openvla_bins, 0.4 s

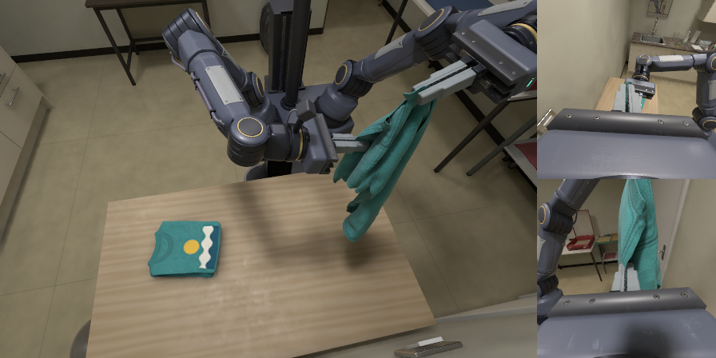R 179 -69 515, 97 -2 24, 14 84 -52, 3. L 225 -125 381, -90 43 12, -32 -81 50, 3. Base. Camera 969, 1 -53 -85

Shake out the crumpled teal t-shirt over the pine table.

108 124 111 127 108 156 0 149 133 144 128 126 125 12 128 128 128
